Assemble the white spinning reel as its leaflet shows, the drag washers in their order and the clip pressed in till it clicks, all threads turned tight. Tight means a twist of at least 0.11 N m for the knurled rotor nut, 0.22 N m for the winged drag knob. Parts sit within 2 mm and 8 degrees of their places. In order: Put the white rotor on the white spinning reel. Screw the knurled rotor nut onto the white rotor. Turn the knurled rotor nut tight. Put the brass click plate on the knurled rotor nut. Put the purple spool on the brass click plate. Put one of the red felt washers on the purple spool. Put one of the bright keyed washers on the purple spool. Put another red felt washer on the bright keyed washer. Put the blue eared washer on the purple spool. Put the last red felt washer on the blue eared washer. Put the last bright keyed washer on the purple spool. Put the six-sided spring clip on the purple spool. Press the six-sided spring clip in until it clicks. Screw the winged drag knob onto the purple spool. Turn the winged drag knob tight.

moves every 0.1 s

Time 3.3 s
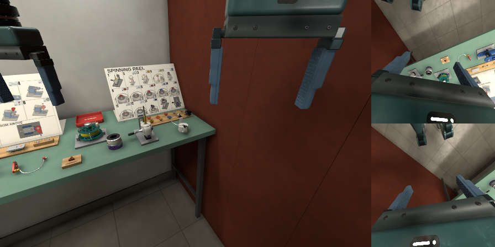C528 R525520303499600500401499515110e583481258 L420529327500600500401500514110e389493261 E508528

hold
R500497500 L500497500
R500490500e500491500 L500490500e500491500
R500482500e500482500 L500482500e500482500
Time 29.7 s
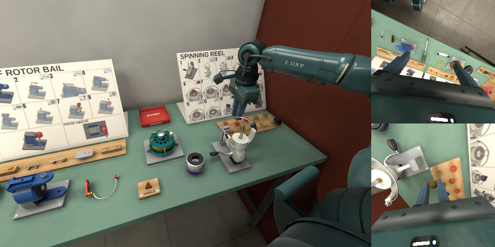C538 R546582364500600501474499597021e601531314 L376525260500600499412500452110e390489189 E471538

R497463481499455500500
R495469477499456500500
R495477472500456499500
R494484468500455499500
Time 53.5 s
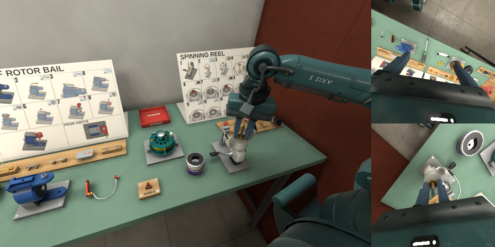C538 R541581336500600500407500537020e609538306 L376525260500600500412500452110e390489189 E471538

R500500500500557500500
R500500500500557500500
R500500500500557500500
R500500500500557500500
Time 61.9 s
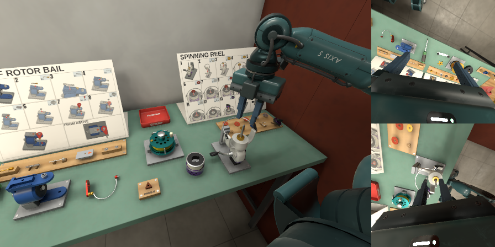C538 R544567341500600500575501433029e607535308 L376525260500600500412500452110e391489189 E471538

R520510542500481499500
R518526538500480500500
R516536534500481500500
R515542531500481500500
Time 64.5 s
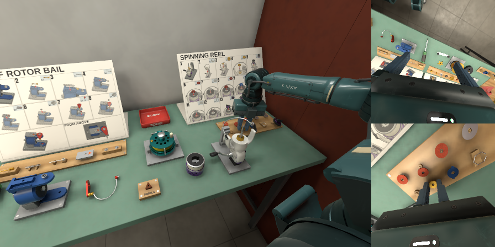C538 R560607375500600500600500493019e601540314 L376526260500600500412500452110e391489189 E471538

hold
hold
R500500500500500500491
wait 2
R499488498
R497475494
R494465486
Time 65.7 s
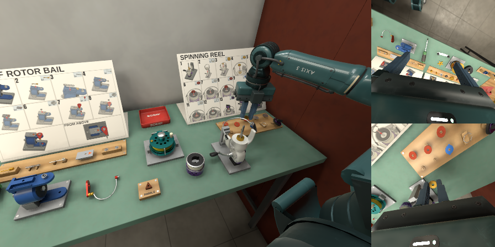C538 R555583364500600501600500493019e606537309 L376526260500600499412500452110e391489189 E471538

R489458473
R487461470
R484467465
R482481460
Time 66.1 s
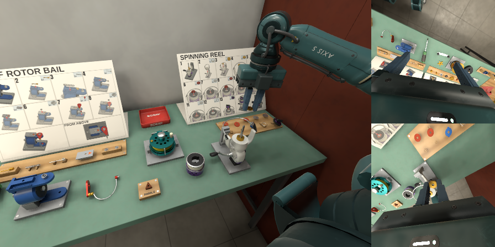C538 R549566351500600501600500493019e606535309 L376526260500600499412500452110e391489189 E471538

R481495457
R484504463
R489507474499500500500
R493506485
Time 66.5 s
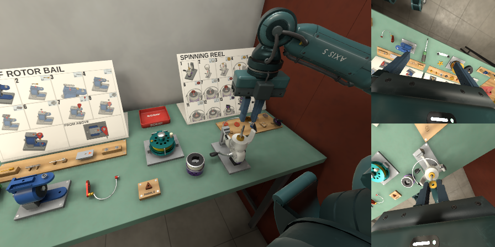C538 R542566335500600501600500493019e607535308 L376526260500600499412500452110e391489189 E471538

R497504494
hold
hold
R499500500
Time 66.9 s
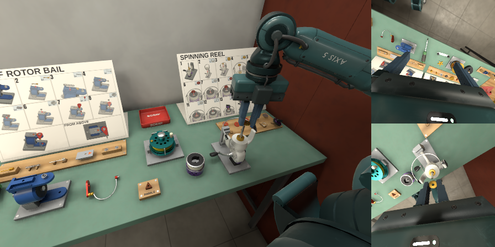C538 R541567334500600500600500493019e607536308 L376526260500600500412500452110e391489189 E471538

hold
hold
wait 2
R501504504
R501508508
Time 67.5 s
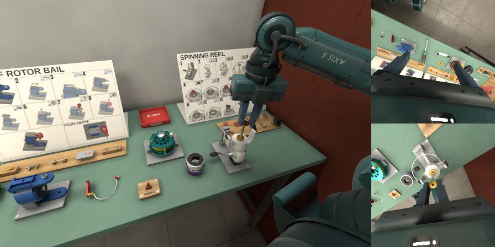C538 R541568334500600500600500493019e607536308 L376526260500600500412500452110e391489189 E471538

R501508506
R500506502
R500505500
R500505500
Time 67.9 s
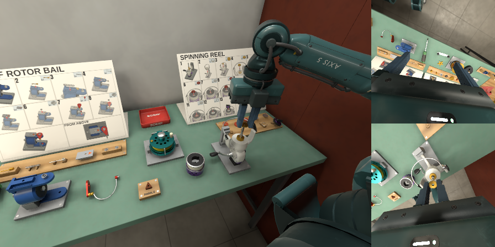C538 R541571336500600500600500493019e607536308 L376526260500600500412500452110e391489189 E471538

hold
R500502500
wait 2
R499502501
R498502501
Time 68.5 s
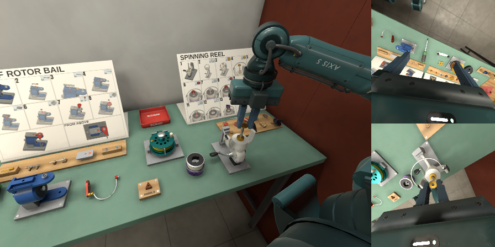C538 R541571336500600500600500493019e607536308 L376526260500600500412500452110e391489189 E471538

R498502500
R499500499501500500500
R500500499
R501500499
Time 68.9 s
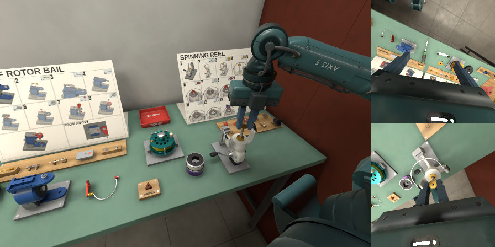C538 R541572336501600501600499493019e607537308 L376526260500600500412500452110e391489189 E471538

R501499500
R501499501
R500500502
R499500502
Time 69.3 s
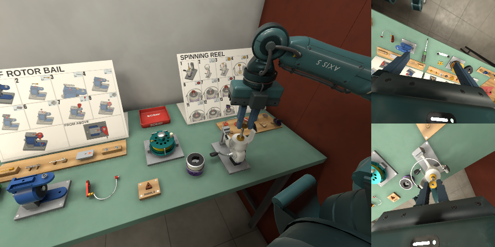C538 R541572336500600501600500493019e607537308 L376526260500600500412500452110e391489189 E471538

hold
R498500501
R499500500
R500500500
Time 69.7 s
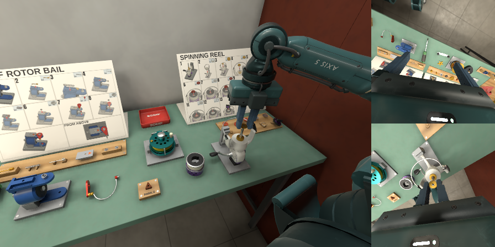C538 R541572336501600501600499493019e607536308 L376525260500600500412500452110e391489189 E471538

hold
hold
R500507500
R500514500
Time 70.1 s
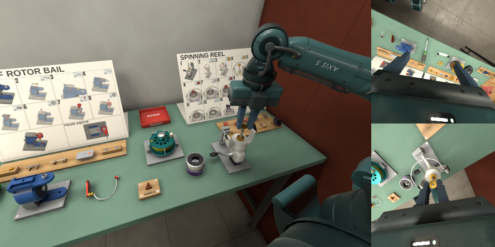C538 R541573336500600501600500493019e607537307 L376526260500600500412500452110e391489189 E471538

R500515500
R500512500
R500509500
R500506500
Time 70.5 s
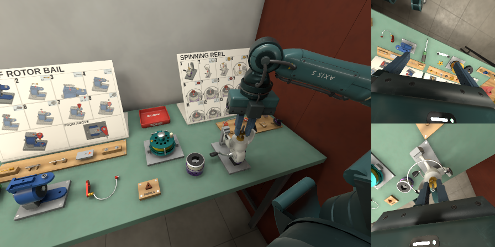C538 R541578336500600501600500493019e608538306 L376526260500600500412500452110e391489189 E471538

R500503500
hold
hold
R500500500500500500510
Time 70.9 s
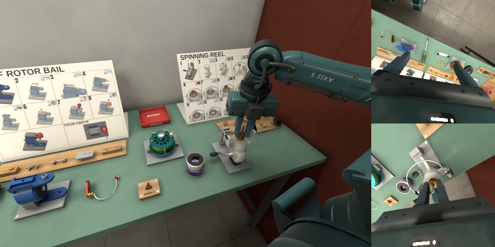C538 R541579336500600501600500493019e608538306 L376526260500600500412500452110e391489189 E471538

hold
hold
hold
R500498500
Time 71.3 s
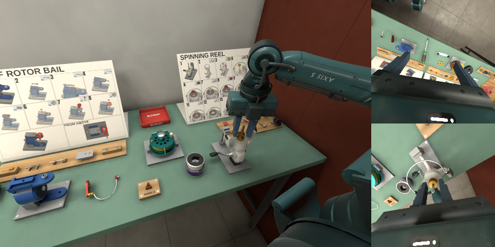C538 R541579336500600501600500493029e608538306 L376526260500600500412500452110e391489189 E471538

R500487500
R498475500500497500505
R489471499500486500500
R480474497499473500510
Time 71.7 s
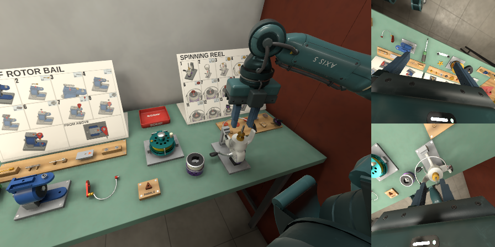C538 R538569335500600501600500509038e606536309 L376526260500600500412500452110e391489189 E471538

R473485497499463499500
R469497496500457500506e479488519
R470505496500455500500
R474508497500456500506
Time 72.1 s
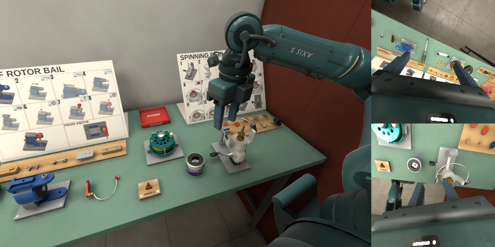C538 R525568334501600501574499567050e597531318 L376526260500600500412500452110e391489189 E471538

R478514497499455500500
R482519498499455501506
R487525498500455501500
R491529499500455501506e496506503
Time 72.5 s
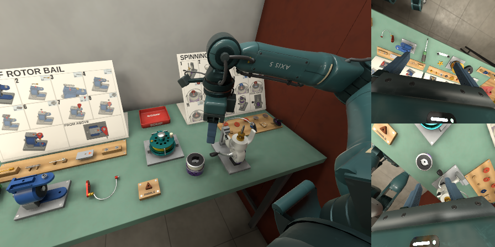C538 R518577333500600500513500599063e591533323 L376526260500600500412500452110e391489189 E471538

R493531499500455500500
R493531499500456500505
R494529499499461501500
R495524499500467501500
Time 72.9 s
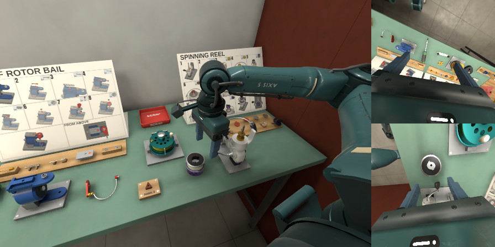C538 R515590333500600500453500588069e589537324 L376525260500600500412500452110e391489189 E471538

R497515499500478500500
R499507500500489500500
R500503501
R500501500
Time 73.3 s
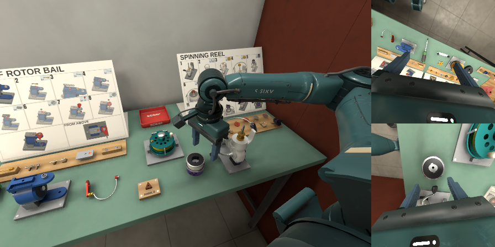C538 R514593333500600500439500580069e589539325 L376525260500600500412500452110e391489189 E471538

hold
hold
hold
R493504496
R485509493
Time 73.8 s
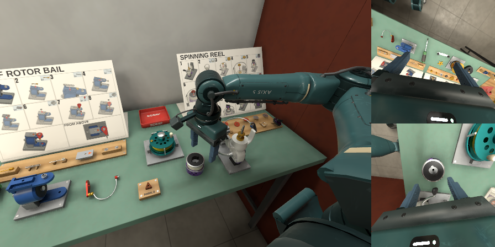C538 R512595332500600500440500580069e588539325 L376525260500600500412500452110e391489189 E471538

R484512492500501500500
R487512494
R493512496
R498511499
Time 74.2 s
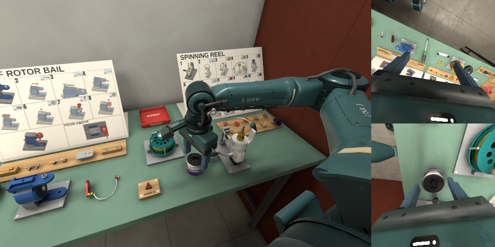C538 R507600329500600500441500580069e582541328 L376525260500600500412500452110e391489189 E471538

R500506500
R500502500
hold
R500500500500500500480
hold
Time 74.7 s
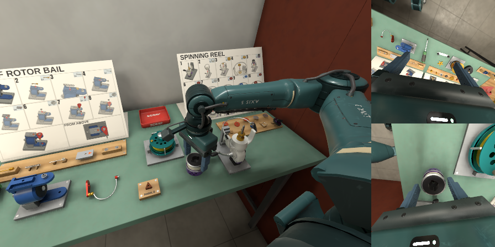C538 R507601330500600500440500580069e582542328 L376525260500600500412500452110e391489189 E471538

hold
hold
hold
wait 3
R500489500
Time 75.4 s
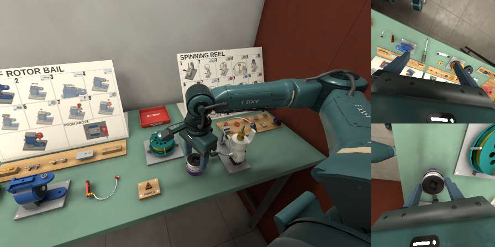C538 R507601330500600500440500580060e582542328 L376525260500600500412500452110e391489189 E471538

R501477500500501500500e501488499
R504465501500503500500
R508456502500504500500
R510453502500505499500
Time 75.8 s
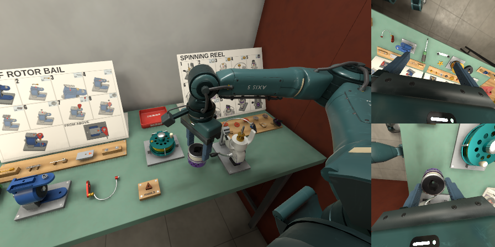C538 R509587330499600500443499582060e584536327 L376526260500600499412500452110e391489189 E471538

R509452502500506499500
R510453503500506500500
R513454503500506500500
R521459505500506500500
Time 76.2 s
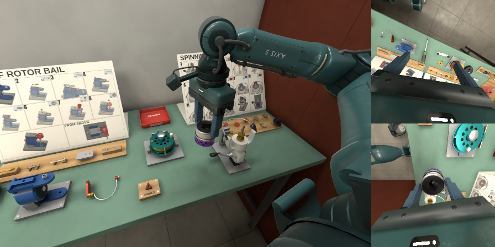C538 R514566331499600500451499587060e586530325 L376526260500600499412500452110e391489189 E471538

R529466507500506500500e518491486
R538479509500506500500
R544491510500506499500
R547499511500506499500
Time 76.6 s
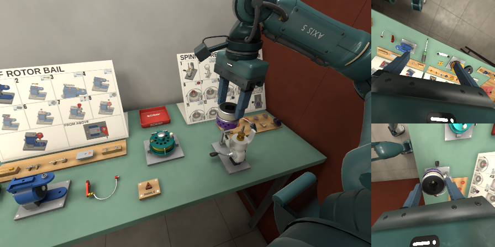C538 R530556334499600500460500591060e597530317 L376526260500600500412500452110e391489189 E471538

R545503511500506500500
R536503508500505500500
R526502506500503499500
R515501504
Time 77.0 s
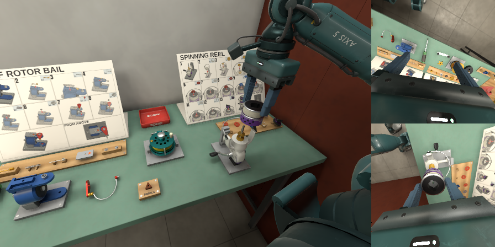C538 R547557338499600500466500594060e607535308 L376525260500600500412500452110e391489189 E471538

R507501502500501500500
hold
hold
hold
hold
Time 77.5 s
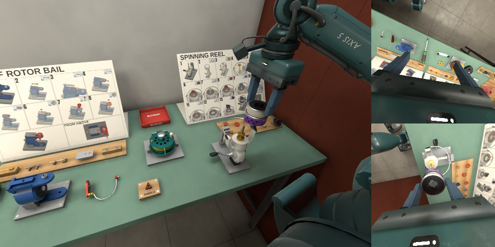C538 R548557338499600500467500594060e608536307 L376526260500600500412500452110e391489189 E471538

hold
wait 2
R492501496
R484503494
R483504494
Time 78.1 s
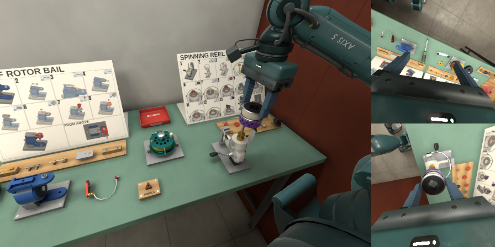C538 R544558337500600500467500594060e606535309 L376526260500600500412500452110e391489189 E471538

R486505495
R492508497
R498510499
R500513500
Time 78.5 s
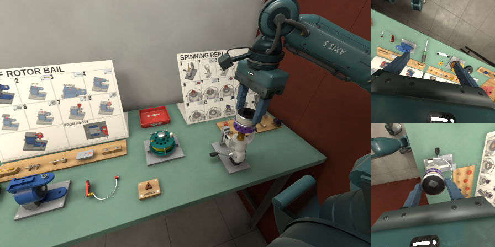C538 R541562336499600500467500594060e605535310 L376526260500600499412500452110e391489189 E471538

R501516500
R500514500
R500509500
R500504500
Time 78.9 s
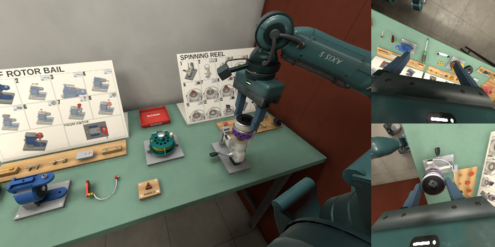C538 R541567336499600500467499594060e607537309 L376526260500600500412500452110e391489189 E471538

hold
hold
R499502500
R498502500
hold
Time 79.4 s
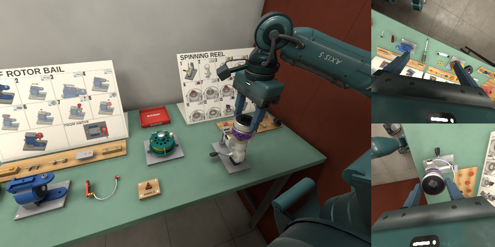C538 R541567336500600500467500594060e606536309 L376526260500600500412500452110e391489189 E471538

R500499498
R501499498
R502499499
R502499500
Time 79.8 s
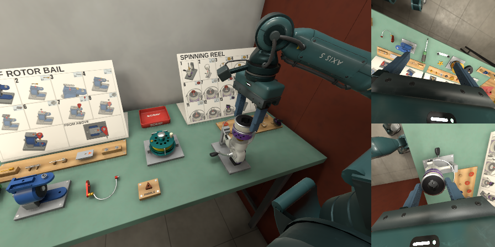C538 R541567336499600501467499594060e607537308 L376526260500600499412500452110e391489189 E471538

R502499501
R501499502
hold
R499500501
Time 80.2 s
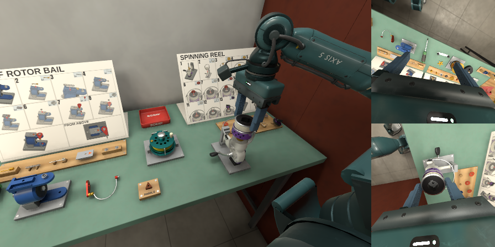C538 R541567336499600500467500594060e607537308 L376526260500600500412500452110e391489189 E471538

R498500500
R499500499
R500500499
hold
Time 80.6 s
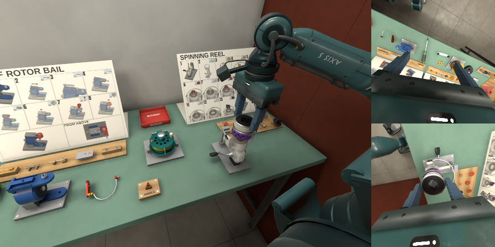C538 R541568336500600500467500594060e607537308 L376526260500600499412500452110e391489189 E471538

hold
R500506500
R500512500
R500512500
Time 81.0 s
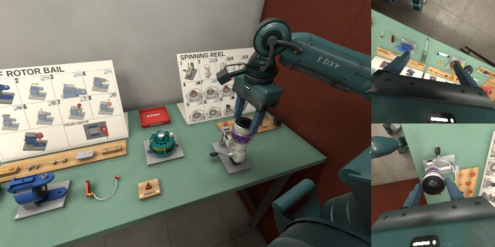C538 R541570336500600500467500594060e607537308 L376526260500600500412500452110e391489189 E471538

R500509500
R500508500
R500506500
hold
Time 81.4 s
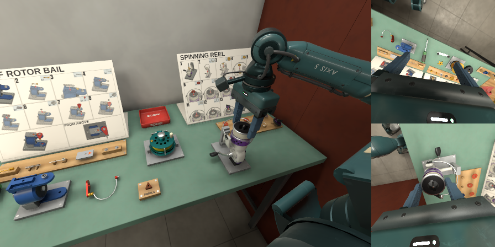C538 R541574336499600500467500594060e608538307 L376526260500600500412500452110e391489189 E471538

hold
R500501500500500500511
hold
hold
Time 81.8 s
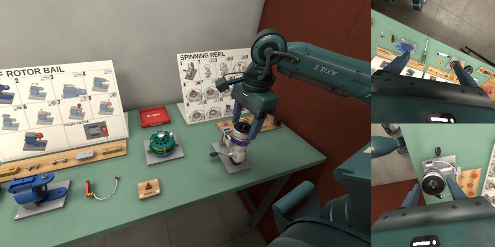C538 R541574336499600500467500594070e608538307 L376526260500600500412500452110e391489189 E471538

hold
R500498500
R501488502
R501479507500500500493
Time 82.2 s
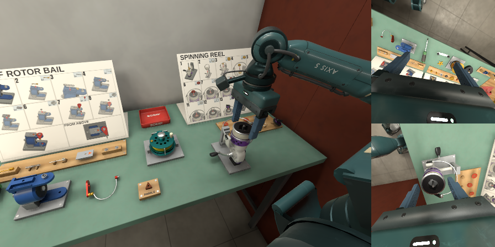C538 R541572336499600500467500594071e607538307 L376526260500600500412500452110e391489189 E471538

R501481524
R502489541500500500491e487491513
R504499549
R504505551500500499492
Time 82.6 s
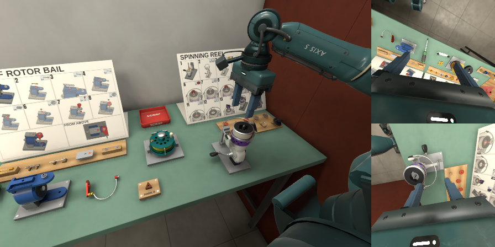C538 R542567352499600500467500594056e603534313 L376525260500600500412500452110e391489189 E471538

R503517549
R503528544501500500494
R503538536
R502543530501500500493
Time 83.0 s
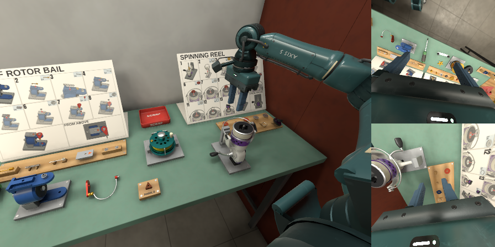C538 R544578371500600499467501594042e596536319 L376525260500600500412500452110e391489189 E471538

R502546528
R502546525501500500496
R501539520
R501529515
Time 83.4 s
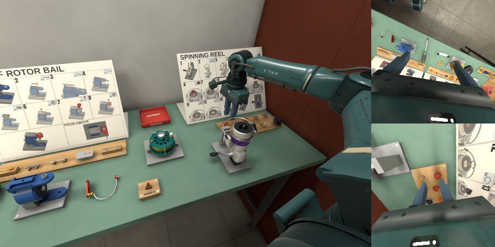C538 R545596381500600499467501594031e591540323 L376525260500600500412500452110e391489189 E471538

R501517509
R500508505
hold
R500501500
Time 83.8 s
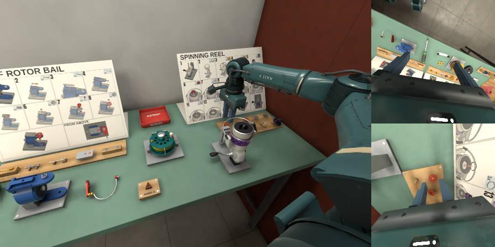C538 R545601384500600500467500594031e590542324 L376525260500600500412500452110e391489189 E471538

hold
hold
hold
R498506499
